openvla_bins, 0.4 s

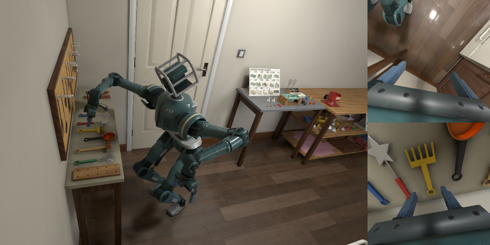R -627 -4 1457, -38 81 44, 31 56 -77, 60. L -2 356 1124, -15 83 54, 64 50 -58, 110. Base. Camera 961, 15 -83 -54

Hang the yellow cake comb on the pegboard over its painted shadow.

126 135 133 132 132 122 139 128 128 128 128 128 128 255 128 128 128
